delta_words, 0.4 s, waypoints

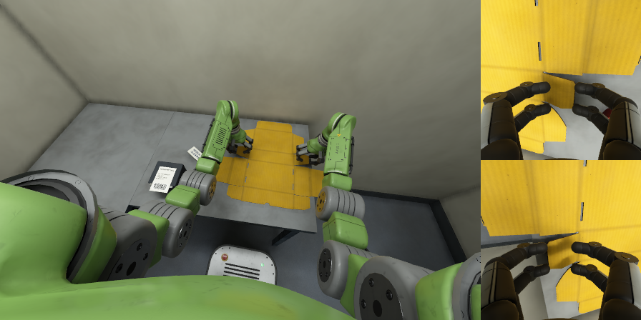R 309 707 445, -21 98 4, -96 -22 17, 32, tips 18 -26 131, 18 22 131, -18 22 131, -18 -25 131. L 3 707 498, 21 98 -3, -96 22 17, 33, tips 18 26 131, 18 -22 131, -18 -22 131, -18 26 131. Base. Head 10 58. Camera 739, 0 85 53, 100 0 0

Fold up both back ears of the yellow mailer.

R left 30 up 27 away 5 tipright 2 close 10t500505498i500495498m500495498r500506497 L right 29 up 27 near 6 tipleft 1 close 11t500494497i500506498m500506498r500493498 B500500500 E495497
